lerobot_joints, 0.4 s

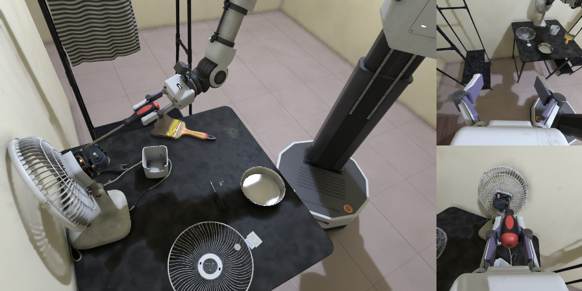R joints 110 50 78 -14 51 154, 646 -728 1052, 81 -54 -21, -48 -83 28, 25. L joints 151 46 120 60 -23 40, 546 273 1194, 51 -69 -51, -81 -58 -2, 96. Torso joints 797. Camera 1068 -445 1533, -63 -12 -77, -30 95 10
{"right_j1.pos": 109.7, "right_j2.pos": 50.1, "right_j3.pos": 78.2, "right_j4.pos": -13.8, "right_j5.pos": 50.7, "right_j6.pos": 154.4, "right_grip.pos": 26, "left_j1.pos": 151.3, "left_j2.pos": 45.5, "left_j3.pos": 120.1, "left_j4.pos": 59.6, "left_j5.pos": -23.2, "left_j6.pos": 39.7, "left_grip.pos": 100, "t1.pos": 796.5}

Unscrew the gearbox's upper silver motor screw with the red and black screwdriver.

{"right_j1.pos": 109.0, "right_j2.pos": 49.6, "right_j3.pos": 77.1, "right_j4.pos": -13.7, "right_j5.pos": 50.1, "right_j6.pos": 155.2, "right_grip.pos": 1, "left_j1.pos": 151.3, "left_j2.pos": 45.5, "left_j3.pos": 120.1, "left_j4.pos": 59.6, "left_j5.pos": -23.2, "left_j6.pos": 39.7, "left_grip.pos": 100, "t1.pos": 796.6}
